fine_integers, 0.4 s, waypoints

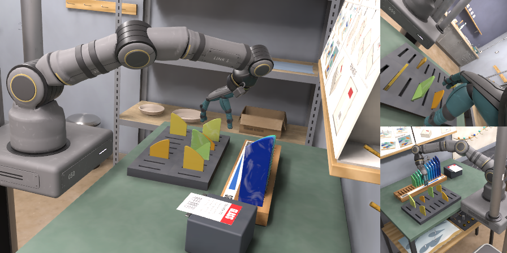R 456 251 138, 4 8 -100, -95 32 -1, 74, tips 13 -4 104, 18 82 106, 3 83 105. Base. Camera 652 -805 498, -23 91 -34, 96 27 8
45631,25120,13758,-17885,24859,649,7400,1268,-409,10442,1781,8249,10572,310,8253,10489,0,0,0

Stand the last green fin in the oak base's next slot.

42658,23434,12786,-22965,20494,846,7404,1275,-431,10448,1778,8243,10575,310,8336,10484,13,-3,-2
